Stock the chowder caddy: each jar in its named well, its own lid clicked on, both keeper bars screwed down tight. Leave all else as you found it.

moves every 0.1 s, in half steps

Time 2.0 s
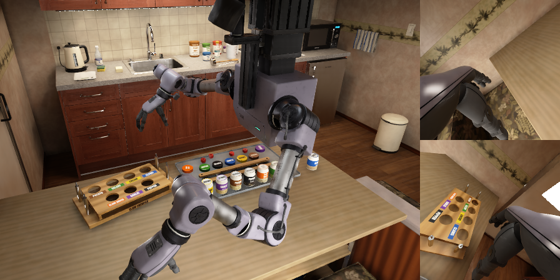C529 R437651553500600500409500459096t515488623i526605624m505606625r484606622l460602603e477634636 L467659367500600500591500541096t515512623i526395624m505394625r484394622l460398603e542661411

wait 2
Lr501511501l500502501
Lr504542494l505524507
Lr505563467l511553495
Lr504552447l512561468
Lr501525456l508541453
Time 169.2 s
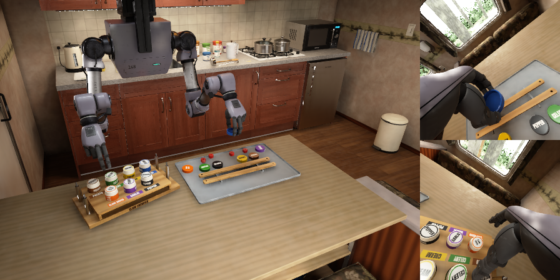C529 R398658496508600502539498408096t515488623i526605624m505606625r489540566l473537560e365660578 L526657557501600500458500591045t514484624i523423626m505423626r488457555l472460551e481660629

R471492495496492518500
R481494498497494512500
R489496499
hold
hold
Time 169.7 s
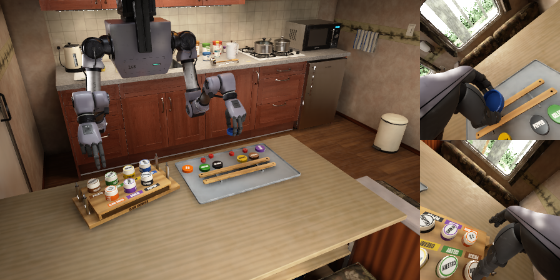C529 R394657496500600500542500409096t515488623i526605624m505606625r489540566l473537560e363659576 L526657557501600500458500591045t514484624i523423626m505423626r488457555l472460551e481660629

R506504501500496500500t500501500i500499500m500499500 L494504493500502504500
R512508503500490500500t500504501i500496501m500496500 L490510484498506508500
R518512504501482498500t500507501i499493501m500492500 L480518473498510513500
R523516507502476496500t500509501i499491501m500490500 L472524465498514519500
R531518508500468496500t500511501i499490500m500489500 L461530455497516525500
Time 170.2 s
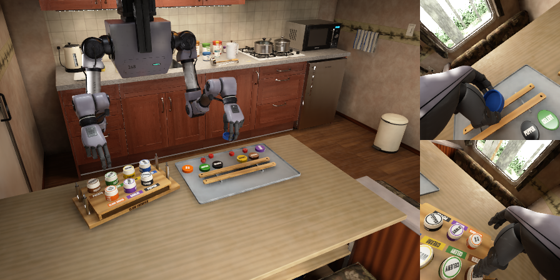C529 R399659497502600501554500416086t515496624i525596626m505597625r489540566l473537560e363660577 L521661551490599500465497594045t514484624i523423626m505423626r488457555l472460551e481660627

R540522510499464493500t500511500i499490500m500489500 L456532453495518529500
R542522513498462490500t500508501i500498500m500496500r500500499l500500499 L450532452494518532500
R540520514498462490500t500499500i500501500r500500499l500501500 L451526455494518532500
R541520517496462489500t499500500i500498500m500498500r500501500 L449524458495516533500
R541518517497464488500t500505500i500498500m500497500r500501500 L446520459495514533500
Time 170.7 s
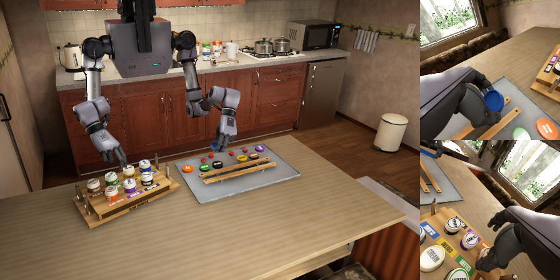C529 R410665500509600500579493439072t515503625i524590626m505590625r489540566l473538560e362660578 L507668539462593500482492598045t514484624i523423626m505423626r488457555l472460551e482658624

R542518520496464485500t501520499i499492500m500490499r500500498l500500498 L446516464495514535500
R542514520494464484500t500499500i500499500m500499500r500499500l500499500 L447512466495514535500
R540512523495466482500t500500499i500499500m500499500 L450508470495512533500
R540510523493468481500t499491500i500502500m500504501l500500501 L450506470495512535500
R538508522494470480500m500502500 L451502472495510535500
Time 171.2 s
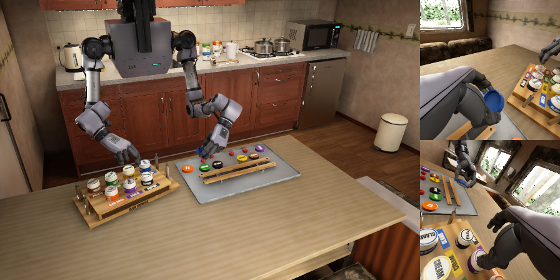C529 R421668506523597499592478467065t515508625i524588626m505587625r489540566l473537559e361661580 L492670531436577503496493600045t514484624i523423626m505423626r488457555l472460551e483657620

R539506525493468477500t500497500 L452498475496510536500
R536502526491470476500 L451494477496508536500
R536500526490472473500 L455490479496508536500
R538498527491474472500 L458488480496508536500
R536496526491476472500 L461484479498508537500
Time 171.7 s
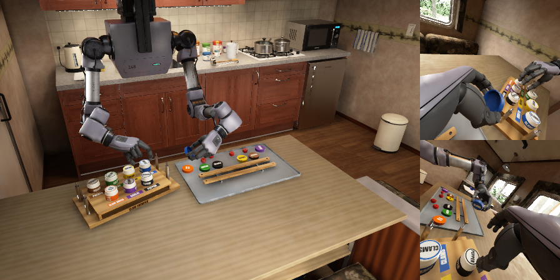C529 R432668512545589500589455493068t515505625i524588626m505588625r489540566l473538559e359661582 L479667526415553508506495600045t514484624i523423626m505423626r488457555l472460551e484655617

R534492527490478469500 L463482480498506537500t503471493i500515497m499515496
R532488526490480469500 L466480482498504537500
R530484525489482466500 L467478485498504537500
R531482523490484464500 L472474485498504537500
R527480522490488464500 L475472484498504537500
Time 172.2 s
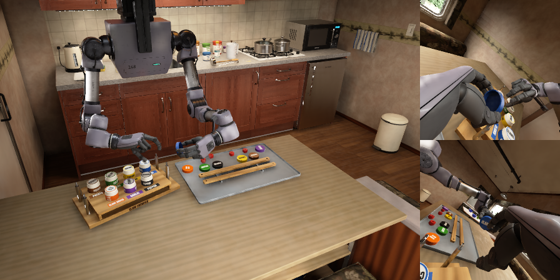C529 R440664518566575501575434510068t515505625i524588626m505588625r489540566l473538559e357661583 L471661522404526511511499599045t514484624i523423626m505423626r488457555l472460551e484654614

R525476518490492464500 L479470483498504537500
R519474516491494463500 L483470485500504538500
R516472514492498461500 L486470487501502536500
R513470510494502462500 L491470487501500531500
R512468508494504462500 L494474490501500527500
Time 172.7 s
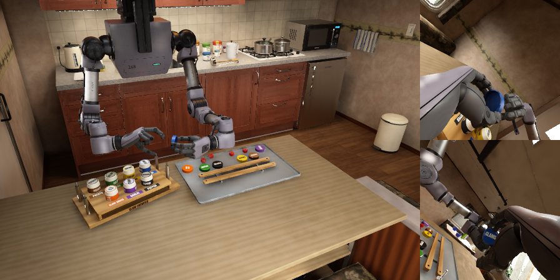C529 R446656522588547497547414519068t515505624i524588626m505588625r489540566l473538559e354661586 L466651518401493514514503599045t514484624i523423626m505423626r488457555l472460551e485652611

R506466501496508463500 L497482492501500522500
R502466496497510465500 L498488495499500515500
R499470493497512470500
R500476491498512472500
R497484492500510480500 L500500500
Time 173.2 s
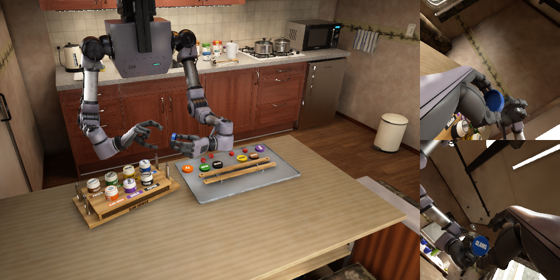C529 R447647520597521487523405520068t515505624i524588626m505588625r489540566l473538559e353661587 L466648517402484514513504599045t514484624i523423626m505423626r488457555l472460551e485652610

R498488495502508487500
R506494496
R519500498499500497500
R530504497
R537506496
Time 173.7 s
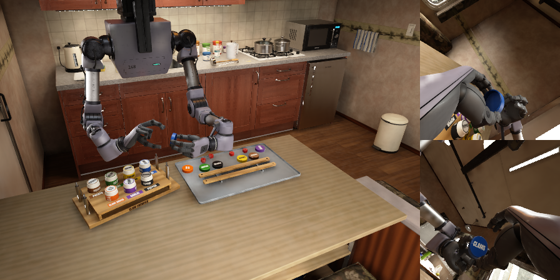C529 R451646519597517485520404519068t515505624i524588626m505588625r489540566l473538559e356662587 L466648517402484514513504599045t514484624i523423626m505423626r488457555l472460551e485652610

R542508495
R540506495
R534508494
R529506496
R523504498
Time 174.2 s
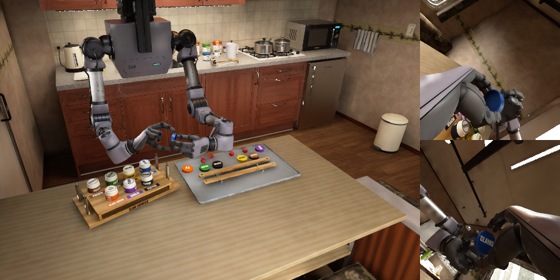C529 R460648518597517485520404519068t515505624i524588626m505588625r489540566l473538559e367662587 L466648517402484514513504599045t514484624i523423626m505423626r488457555l472460551e485652610

R519502498
R512502497
R507502499
hold
R500500500
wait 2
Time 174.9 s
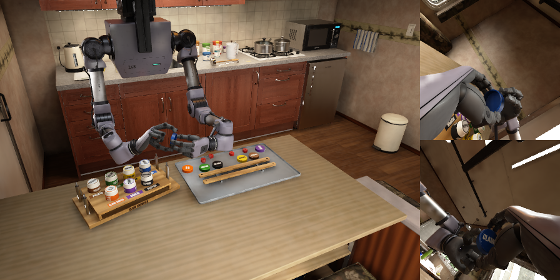C529 R462648518597517485520404519068t515505624i524588626m505588625r489540566l473538559e370662586 L466648517402484514513504599045t514484624i523423626m505423626r488457555l472460551e485652610

hold
hold
L497500501
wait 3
Rt500501500m500498500
Rt500505500i500496500m500495500
Rt500508500i499493500m500492500
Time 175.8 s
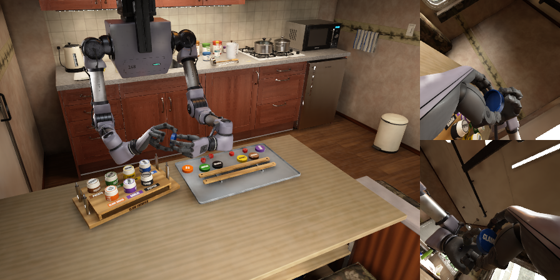C529 R462648518597517485520404519063t515508625i524586626m505585625r489540566l473538559e370662586 L466648517402484514513504599045t514484624i523423626m505423626r488457555l472460551e485652610

Rt500511500i499490500m500490500
Rt500511500i499489500m500489500
Rt500510500i499489500m500489500
Rt500502499i500498499m500498499
Rt501514498i500494499m500494498r500501498l500500498
Rt502525494i499489497m500490496r500500497
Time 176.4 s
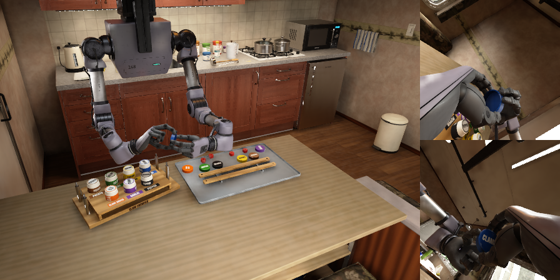C529 R462648518597517485520404519048t515515624i523579626m505578625r489540565l473538559e370662586 L466648517402484514513504599045t514484624i523423626m505423626r488457555l472460551e485652610

Rt502528493i499486497m500487496l500500497
Rt503529493i499483497m500484496r500500497
Rt503528493r500500497l500500498
Rl500500498 Lt505471493i500515497m499515496
Rr500500497l500500498
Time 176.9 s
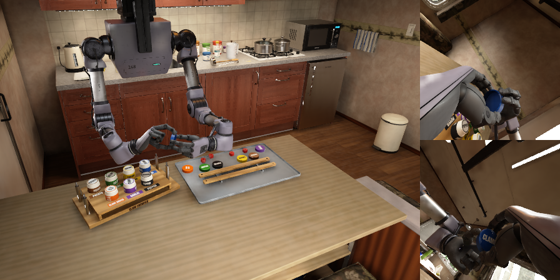C529 R462648518597517485520404519046t514517624i523578625m505578625r489540560l473538555e370662586 L466648517402484514513504599045t514484624i523423625m505423626r488457555l472460551e485652610

hold
Rr500501497l500501498 Lt503478496i500511498m499511498
Lt501492499i500504499m500504499
Lt499500500i500499500m500499500
Rr500501499l500501498 Lt500501500
Li500499500m500499500
Lt501500500
Rr500501499l500501499 Lt500502500i500497500m500497500
Lt501506499i501494500m500493499r500501503l500501502
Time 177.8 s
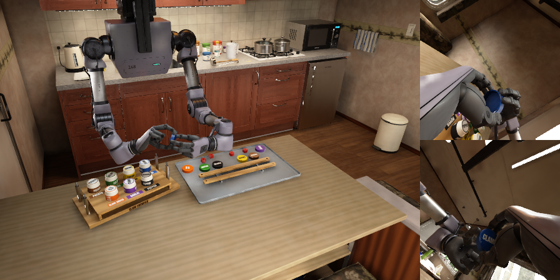C529 R462648518597517485520404519046t515517624i523578625m505577625r488542556l472540551e370662586 L466648517402484514513504599051t514487624i523420625m505421626r488457555l472460551e485652610

Lt501509499i501491500m500490499r500503506l501502505
Lt501506500i501494500m500494500r500502507l501502507
Lr500502507
Lt500500501l500500504
Lr500501503l500500502
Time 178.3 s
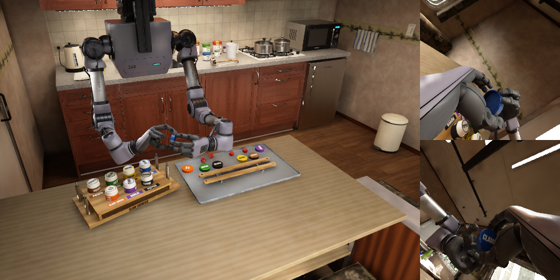C529 R462648518597517485520404519046t515517624i523578625m505577625r488542556l472540551e370662586 L466648517402484514513504599067t515494624i524413625m505412626r489460564l473462558e485652610

hold
Lr500500501
hold
L502500501
L504500500
L507500499
L512502499
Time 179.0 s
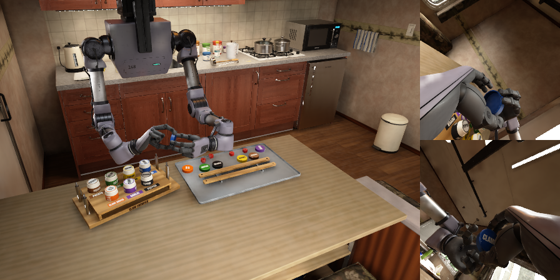C529 R462648518597517485520404519046t515517624i523578625m505577625r488542556l472540551e370662586 L466648517402484514513504599066t515494625i524413625m505413626r489460566l473462559e485652610

L519502498
L531506495
L543506494
L554510493
L559510492
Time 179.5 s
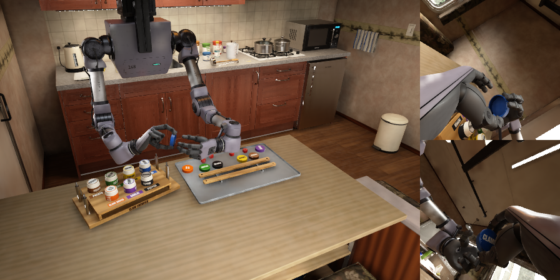C529 R462648518597517485520404519046t515517624i523578625m505577625r488542556l472540551e370662586 L475650516402484514513504599066t515494625i524413625m505413626r489460566l473462559e492648607

L547508498502500496500
L531504504500500491500
R500500500500498504500 L529504509501500483500
R503498499498496508500 L538502513502498477500
R504498497496492514500 L553502518501498470500
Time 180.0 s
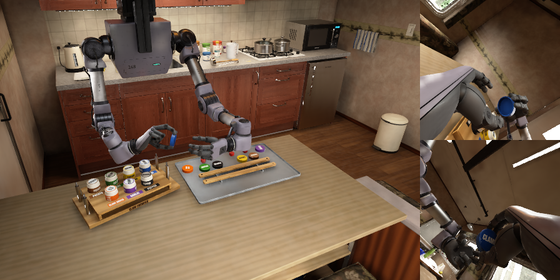C529 R462648517597519486522404519046t515517624i523578625m505577625r488542556l472540551e371662586 L484651516401492514513502599066t515494625i524413625m505413626r489460566l473462559e500644606

R504500497497490521500t504529493r500501500 L562504523501496465500
R502502492497490530500 L565500522501496465500
R499504488497490534500 L565500526503496466500
R492508485501492536500 L565498526503496466500
R488508483503496537500 L567496527504494464500
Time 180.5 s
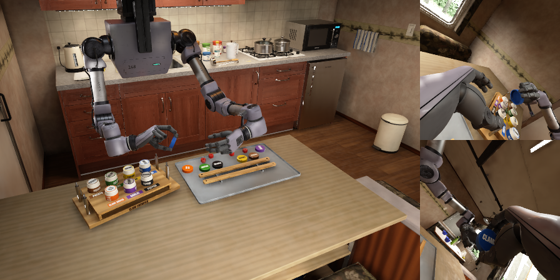C529 R462650515590543494543413524046t516517624i523578625m505577625r488543556l472540551e373661581 L503653523404525510509497600066t515494625i524413625m505413626r489460566l473462559e509642611

R483512481504502537500 L569492528505494465500
R480512477504506537500 L570490529505494465500
R474512475505508536500 L569486528505494465500
R471510473508512535500 L568486530504492464500
R468510474509514533500 L567482532505492465500
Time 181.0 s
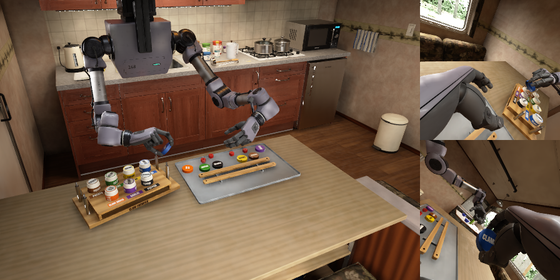C529 R455654510571570494570430516046t516517624i523578625m505577625r488543556l472540551e374659577 L521651529416554505501491600066t515494625i524412625m505413626r489460566l473462559e517640617

R465510475511518534500 L568480534505492465500
R462508473511520532500 L569474532505490465500
R461506475511522529500 L566474533505490465500
R458506476510524527500 L565470535505490465500
R459506479510526527500 L564466537505490465500
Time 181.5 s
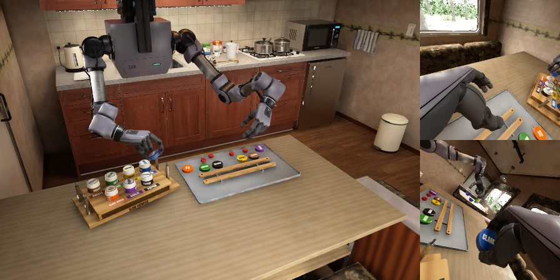C529 R445657503549587491587451496046t516517624i523578625m505577625r488543556l472540551e375659575 L539646538436577502489488599066t515494625i524412625m505413626r489460566l473462559e525636623

R457506480512528526500 L564462539505490465500
R456504481511528523500 L561460540505488467500
R453502482512530521500 L556458540505488467500
R452502484510530520500 L556456540505488467500
R451502486510532520500 L554450541505488465500
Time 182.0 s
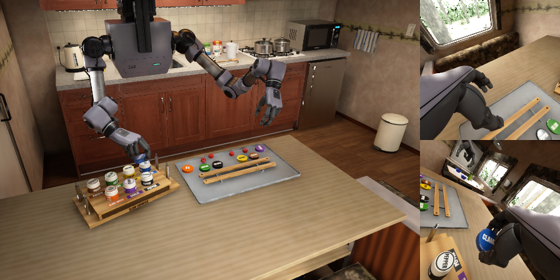C529 R432658498529595491590470468046t516517624i523578625m505577625r488543556l472540551e375659575 L556636548462593499475490596066t515494625i524412625m505413626r489460566l473462559e532631630

R452502489509532518500 L551446542505486467500
R453500491510534516500t502529493 L547446542505486467500
R450498494510534516500 L544444543504486469500
R452498495509534513500 L538448540503488470500
R451498497507536512500 L530454534503490475500
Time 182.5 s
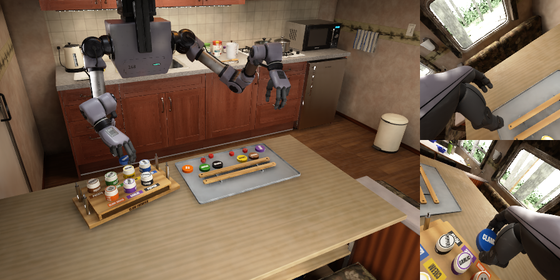C529 R419658496513599494579486441046t515517624i523578625m505577625r488543556l472540551e374659576 L569622558491600499461497592066t515494625i524412625m505413626r489460566l473462559e537626637

R450498498507536512500 L521466525502492481500
R452498499507536512500 L513476515502494487500
R451498501506536510500 L506490507
R452496504506536510500
R455496505506532507500
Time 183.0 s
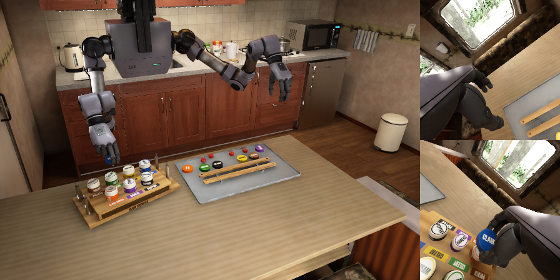C529 R405658497503600498556497417046t515517624i523578625m505577625r488543556l472540551e373660578 L573617562501600500457500590066t515494625i524412625m505413626r489460566l473462559e539624638

R464496505504528506500 L500500500
R473498505502520505500
R483498503501514503500
hold
hold
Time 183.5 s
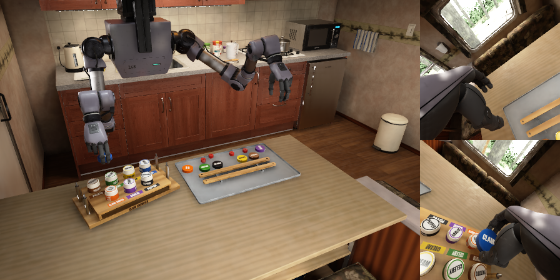C529 R399657498500600500542500409046t515517624i523578625m505577625r488543556l472540551e373660579 L573617562501600500457500590066t515494625i524412625m505413626r489460566l473462559e539624638

R500500500
hold
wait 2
B498502503
B494510513
B488522527
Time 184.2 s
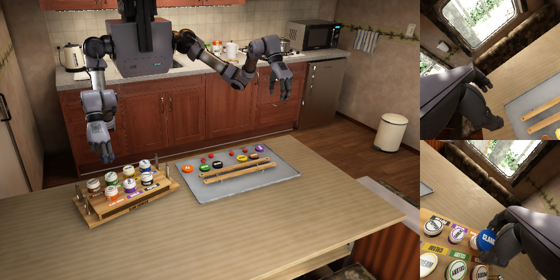C529 R403657500500600500544500410046t515517624i523578625m505577625r488543556l472540551e374660580 L576617568500600500455500589066t515494625i524412625m505413626r489460566l473462559e540624641

B482533541
B477542553
B472549563
B468555570
B467557573
